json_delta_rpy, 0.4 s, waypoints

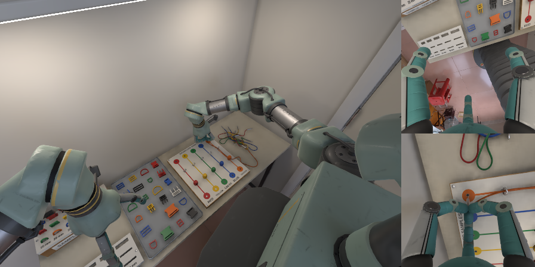R 544 -375 805, -6 -29 -96, -64 74 -18, 0, tips 0 -9 132, 8 5 132, -6 4 131. L 405 172 1070, 0 0 -100, 0 -100 0, 142, tips 0 82 147, 71 -41 147, -71 -41 147. Base. Camera 159 149 1537, 43 -54 -73, -78 -62 -1

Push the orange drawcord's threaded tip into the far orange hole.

{"right": {"position": {"x": 0.2, "y": 0.2, "z": -2.8}, "rotation": {"roll": -2.5, "pitch": 0.8, "yaw": 0.0}, "thumb": {"thumb_x": 0.0, "thumb_y": 2.3, "thumb_z": -1.3}, "index": {"index_x": -2.1, "index_y": -1.6, "index_z": -2.3}, "middle": {"middle_x": 1.4, "middle_y": -1.4, "middle_z": 0.2}}, "left": {"position": {"x": 0.2, "y": -0.1, "z": -0.1}, "rotation": {"roll": 0.0, "pitch": 0.1, "yaw": 0.0}}}
